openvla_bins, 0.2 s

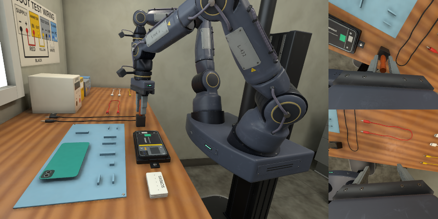R -134 -219 915, -8 96 28, -45 -28 85, 80. L -92 2 705, -8 96 27, -57 -26 78, 28. Camera 1085, 7 -96 -27

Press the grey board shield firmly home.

128 128 128 128 128 128 185 129 120 126 128 128 128 66
